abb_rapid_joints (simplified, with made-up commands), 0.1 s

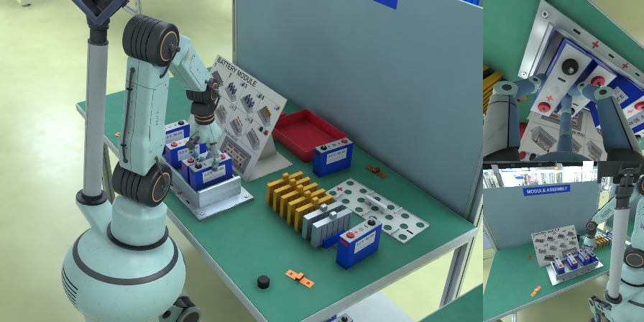R joints -30 -8 139 -9 37 -53, 236 139 128, 5 2 -100, 0 100 2, 26, tips 0 -37 146, 8 11 141, -8 11 142. Torso joints 206. Base. Camera -502 -1191 1153, 45 70 -56, 84 -54 0
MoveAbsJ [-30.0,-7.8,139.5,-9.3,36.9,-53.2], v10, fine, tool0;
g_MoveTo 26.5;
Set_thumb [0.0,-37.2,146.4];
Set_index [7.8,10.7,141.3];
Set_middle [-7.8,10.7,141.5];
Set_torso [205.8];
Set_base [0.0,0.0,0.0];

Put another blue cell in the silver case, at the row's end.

MoveAbsJ [-29.2,-6.0,138.9,-8.5,36.6,-54.5], v80, fine, tool0;
g_MoveTo 11.3;
Set_thumb [0.0,2.2,126.9];
Set_index [7.5,-14.3,132.3];
Set_middle [-7.5,-15.2,132.3];
Set_base [0.0,0.2,0.0];
